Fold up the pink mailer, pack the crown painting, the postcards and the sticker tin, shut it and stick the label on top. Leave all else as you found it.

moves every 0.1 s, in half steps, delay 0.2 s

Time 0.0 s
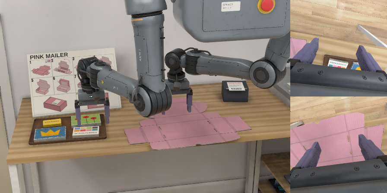C522 R526678647500600500401500486094e596618591 L447676623500600500401500485094e501622550

hold
R500494500 L500494500
R500480500e500482500 L500480500e500482500
R500466500e500464500 L500466500e500464500
R499454502e500456500 L499454502e500456500
R500450500e498458499 L500450500e500458500
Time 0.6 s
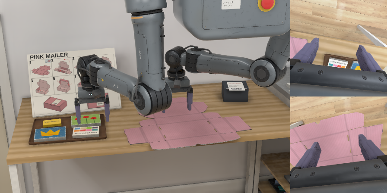C522 R526674647500600500401500486094e596617591 L447672623500600500401500485094e501621550

R500454500e500460500 L500454500e500460500
R500462500e500460500 L500462500e500460500
R500472500e500460503 L500472500e500460500
R500486500e500472503 L500486500e500474500
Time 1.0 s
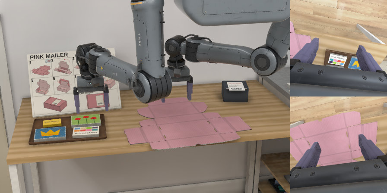C522 R526664648500600500401500485094e596607591 L447662623500600500401500485094e500611550

hold
hold
hold
hold
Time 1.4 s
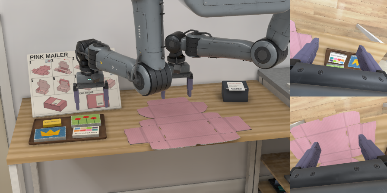C522 R526661648500600500401500486094e596601591 L447659623500600500401500485094e500606550

hold
B506499501
L500500500 B518498503
B532497505
B543495507
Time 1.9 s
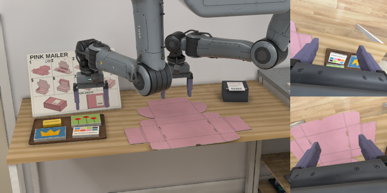C522 R526661648500600500401500485094e596602592 L447659623500600500401500485094e501606551

B552494508
B557494509
B560494510
B558493510
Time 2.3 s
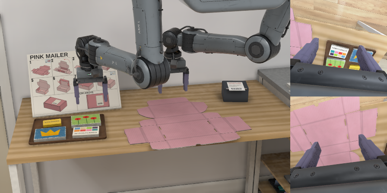C522 R523661665500600500401500483094e595602611 L445659639500600500401500483094e500606568

B553494509
B546495507
B536496505
B524497504
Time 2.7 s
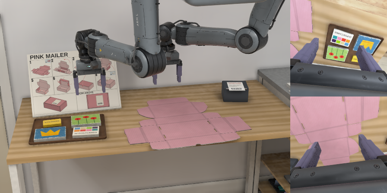C522 R519661691500600500402500480094e592602638 L441659662500600501402500480094e498606592

B511499502
hold
hold
hold
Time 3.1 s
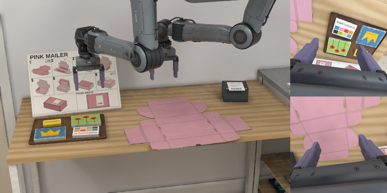C522 R517661703500600500402500479094e591602650 L439659673500600500402500479094e497606603

hold
hold
hold
R541512502500500500460 L529514509500500500460
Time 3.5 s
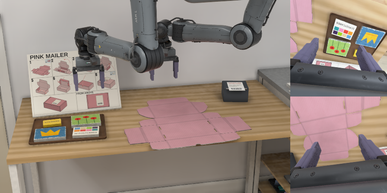C522 R517661702500600500402500479094e591602650 L439659672500600500402500479094e497606602

R581524505500500500460 L558528519500500500460
R602530505500500500460 L574536519500500500460
R595528507500500500500 L568534520
R591528505500500500460 L564530521500500500460
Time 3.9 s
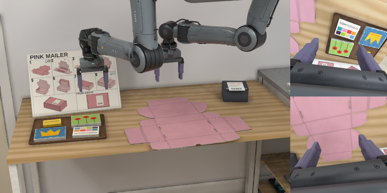C522 R525664702500600500402500479094e597604647 L445662674500600500402500479094e498606600

R594526505500500500460 L568530522500500500460
R597526505500500500460 L569532521501500498460
R594528505501500498462 L565532520501500498460
R593528507 L565534523
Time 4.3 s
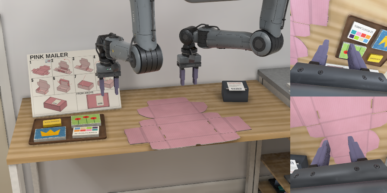C522 R547670703499600500402499479038e609606638 L461669679499600500402499479040e497605596

R593528507 L562538523500500500500
R590532510 L557542523
R586540511 L550546525
R574552519 L542554528
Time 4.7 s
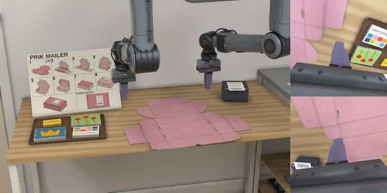C522 R568676704500600501402500479000e617606631 L475678684500600500402500479000e495605597

R554566529 L530560529
R525578538 L515564529
R504578538 L500562527
R496546523500500500500 L495538514
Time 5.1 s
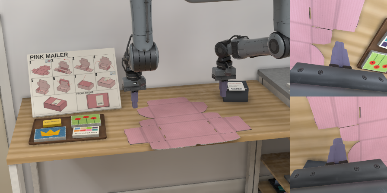C522 R584688708500600500402500479000e621606632 L485690689500600500402500479000e495606604

R496514507
hold
R500500497 L501500498
hold
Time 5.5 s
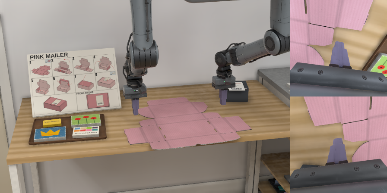C522 R584699714500600500402500479000e620606641 L485698693500600500402500479000e495606611

hold
R500532500 L500532503
R502560501500502500500 L502560507498502499500
R502552504 L502552507
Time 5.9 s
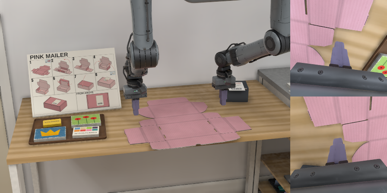C522 R584699714500600500402500479000e620606641 L485699693500600500402500479000e495606611

R499532502 L500532503
R498520499 L498522496
R500514497 L498514499
R500508500 L499510502
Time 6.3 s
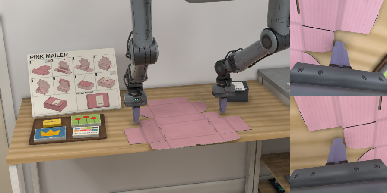C522 R585709714500600500402500480000e618605647 L485709694500600500402500480000e495605618

R500506503 L499508502
R500508500 L500508500
R501508498 L500510500
hold
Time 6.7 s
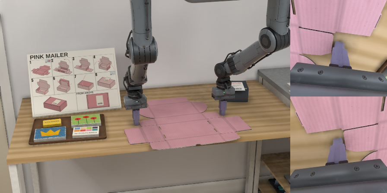C522 R585712714500600500402500480000e617605648 L485712694500600500402500480000e495605620

hold
R493504496500500500500 L508506499
R486502495 L516502500
R481500494 L520502502
R486500495 L516502500
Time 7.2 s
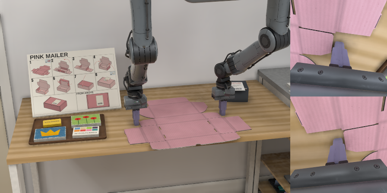C522 R585712714500600500402500480000e617605648 L485712694500600500402500480000e495605620

R490504496 L513506501
hold
R490496496 L513498501
R490484496 L513486501
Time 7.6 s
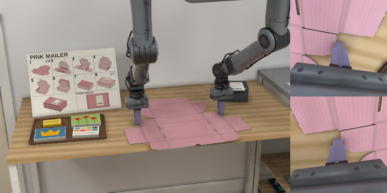C522 R583712714501600500402501480000e616605648 L487712694499600500402499479000e495605620

R487472497 L514472502
R484466497 L519466503
R480462496 L523464504
R480466496e503502487 L523466504
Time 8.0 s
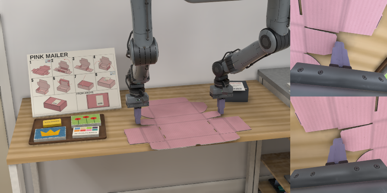C522 R582709713501600500402501480000e617605646 L487708694499600499402499480000e495606618

R501488498 L500488500
R526514504 L476516495
R527536505 L476536495
R510546504 L491546498
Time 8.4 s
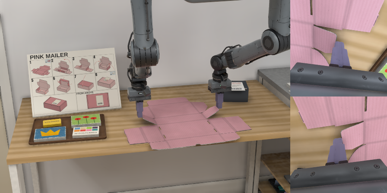C522 R581702713501600500402501480000e619605643 L489703694500600499402500480000e496606615

R492532501 L507532504
R481514497 L516514503
L513504501
R493498496 L508498499
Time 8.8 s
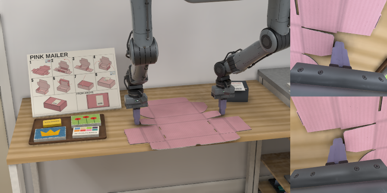C522 R583710714500600500402500480000e618605648 L486711694500600500402500480000e495605619

R488482495 L513482501
R483466495 L520466502
R471458493 L530458505
R463456491 L539458507
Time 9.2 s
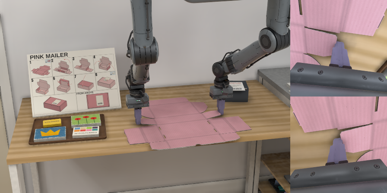C522 R582709713501600500402501480000e618605647 L487709694500600500402500480000e496606619

R453462490 L547462510
R447470488 L555470511
R438482486 L563482510
R441490485 L562488512
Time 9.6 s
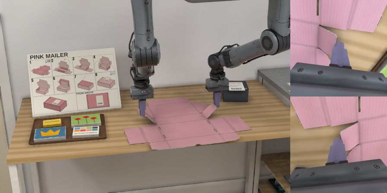C522 R576699712501600500402501480000e617606643 L493700696499600500402499480000e497606614

R441502488 L559502512
R445516489 L555516513
R450528491 L549528511
R457538491 L543536509
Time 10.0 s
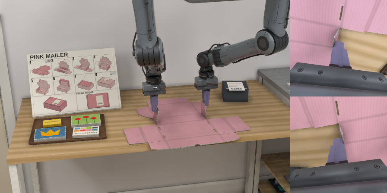C522 R563698709500600500402500480000e612606644 L507698698500600500402500480000e501605617

R468542494 L532540506
R480540496 L523542504
R490532496 L511534502
R498518499 L500518500500500500500
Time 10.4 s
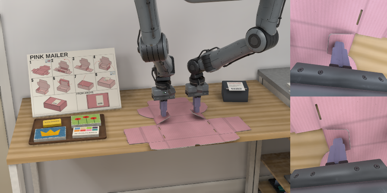C522 R553705708500600500402500480000e605604649 L516705700500600500402500480000e505604624

R523480504 L474480493e477510472
R553448509 L447450488
R577446509 L426448478
R590462504 L421462468
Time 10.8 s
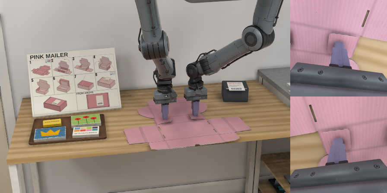C522 R554707708500600500402500480000e604604650 L516707700500600500402500480000e504604625

R582482473 L437482442
R568498437 L460498415
R560506414 L481506398
R552508413e559488432 L491508399
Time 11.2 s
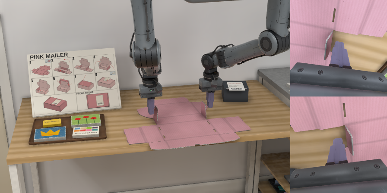C522 R571699707500600500402500480000e617606639 L501699693500600500402500480000e498606610

R547508413 L492508403
R547508413 L494508401
R547510411 L493510398
R547510411 L495510400
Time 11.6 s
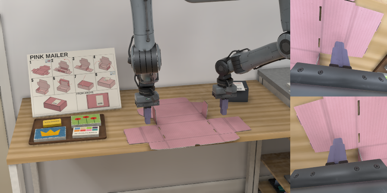C522 R582700688500600500402500480000e630604623 L497700670500600500402500480000e497604590

R545508412 L494508401
R543508418 L494508407
R527504451 L496504444
R508502485
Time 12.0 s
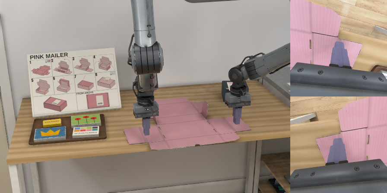C522 R593702668500600500402500480000e641597610 L496702648500600500402500480000e498598572

R498500506
L499500504
hold
hold
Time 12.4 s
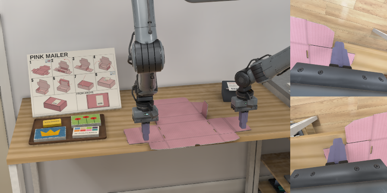C522 R596703661500600500402500480000e645595606 L495703641500600500402500480000e498595567

L500500500
hold
L501502498
hold
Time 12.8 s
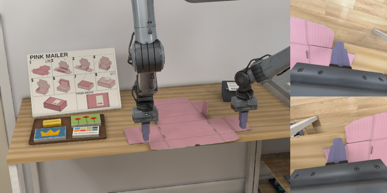C522 R596703661500600500402500480000e645595606 L495703641500600500402500480000e498595567

hold
hold
R497526495 L497526500500502500500
R492550491500502500500 L496548502
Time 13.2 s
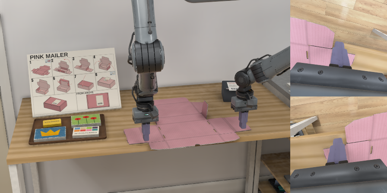C522 R596703661500600500402500480000e645595606 L495703640500600500402500480000e498595567

R491542495 L499542502500502500500
R493526496 L504526501
R493512496 L511512499
R488502495 L514502502
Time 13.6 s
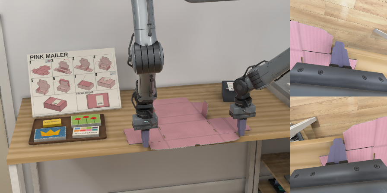C522 R594711660500600500402500481000e642597609 L495711641500600500402500481000e498597571

R487500497 L511498502
R489500498 L509500502
R487504499 L509502502
L509504502
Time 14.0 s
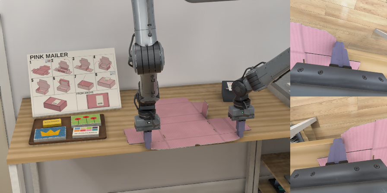C522 R593712659501600500402501481000e640598610 L497712641500600500402499481000e498598572

R487496499 L509494502
R486484498 L510482501
R486472498 L513472501
R484466497 L517466502
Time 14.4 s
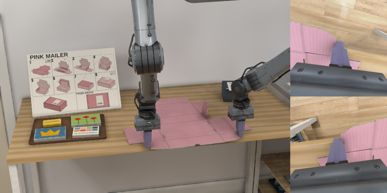C522 R593711659501600500402501481000e640598610 L497711641499600499402499481000e498598572

R480462496 L520464504
R481464497 L520466504
R503488500 L498488499
R527514505 L474514493
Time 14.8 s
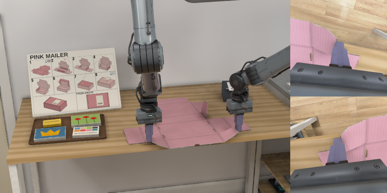C522 R591703659501600500402501481000e643596607 L499703641499600499402499481000e498596569

R527534505 L474536496
R510546501 L490546499
R492534501 L506532502
R483514498 L517514502
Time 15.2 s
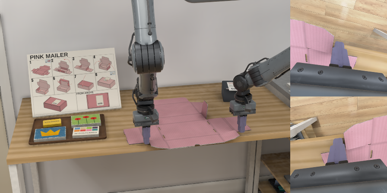C522 R595708659500600500402500481000e643596607 L496708641500600499402500481000e498596569

R487502497 L514504502
R493498496 L507498501
R489482498e510496498 L511482502
R483464495 L519464503
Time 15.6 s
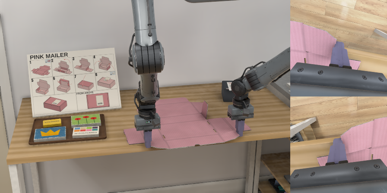C522 R593711659501600500402501481000e640598609 L497711641500600500402500481000e498598572

R473456495 L530456505
R464456492 L537456506
R455462490 L544462507
R448468489 L552470508
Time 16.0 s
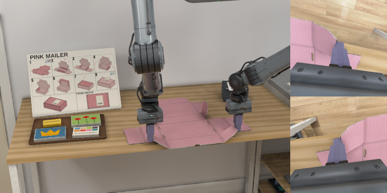C522 R589703659501600500402501481000e642596608 L501703642499600499402499481000e498596569

R440478487 L560480510
R440486490 L559486512
R440502490 L559502512
R444518488 L556518512
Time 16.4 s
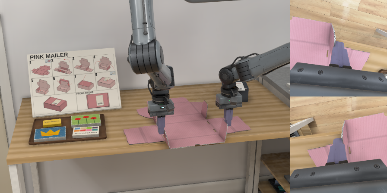C522 R579697657500600500402500481000e641597609 L511697643500600500402500481000e497596568

R450530491 L550530509
R458536493 L543536509
R468540494 L532540506
R478540494 L521542503
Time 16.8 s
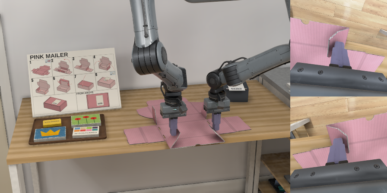C522 R567701654500600500402500481000e634601613 L523701646500600500402500481000e500599574

R490534496 L510534501
R498518499 L500518500
R523478504 L476480495
R553448509 L445448489
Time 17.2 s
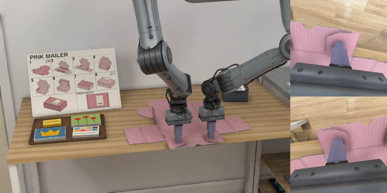C522 R562709653500600500402500481000e626603616 L528709647500600500402500481000e504600580

R577446515 L423446485
R590464525 L410464490
R588484545e537482479 L404482509
R579498561e515492492 L404498528
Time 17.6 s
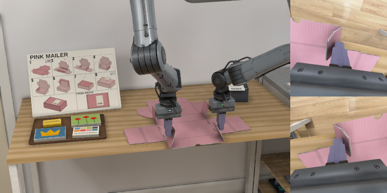C522 R574700656500600500402500481000e636600611 L515700645500600500402500481000e499598572

R573506575e496502502 L406506540
R569510576e487508512 L408510544
R567510575e486510522 L408510544
R566510576e486512531 L409510546
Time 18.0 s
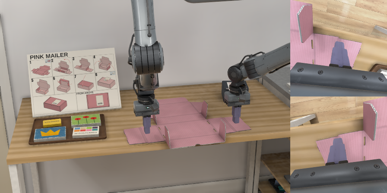C522 R592700670500600500402500481000e640598609 L494700651500600500402500481000e498598573

R566510576e490514539 L409510546
R563508571 L415510542
R537506543 L449506525
R511502512 L483500507
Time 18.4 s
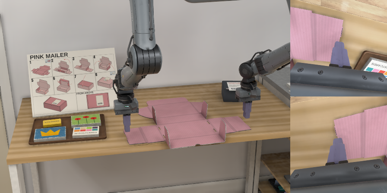C522 R607702687500600500402500481000e637600615 L474702661500600500402500481000e496603584

hold
R501500498 L501500498
hold
hold
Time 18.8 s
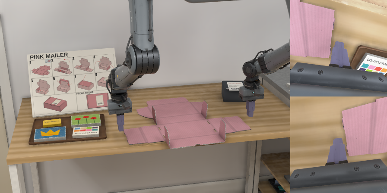C522 R610703690500600500402500481000e637601619 L470703663500600499402500481000e495604589

hold
L500500500
hold
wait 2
R496526505 L501526498500498500500
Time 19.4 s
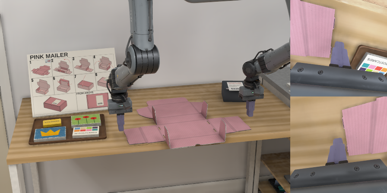C522 R610703690500600500402500481000e637601619 L470703663500600500402500481000e495604589

R492550506500498500500 L504550498
R492544506 L506544500
R493526502 L507526501
R490512496 L510512501
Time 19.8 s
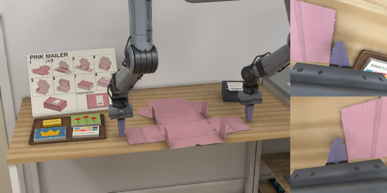C522 R609710691500600500402500480000e636602623 L470710663500600500402500481000e494604591

R487502497 L511502502
R484500497 L514502502
R487500497 L514502502
R493504499 L510506501
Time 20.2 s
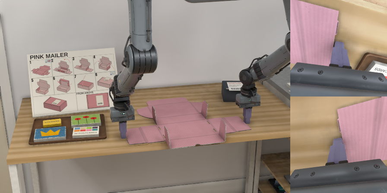C522 R607712691500600500402500480000e635603625 L472712664500600500402500480000e493605593

R493508499 L510508501
R493506499
R493504499 L510504501
R493496499 L510496501
R493484499 L513484501
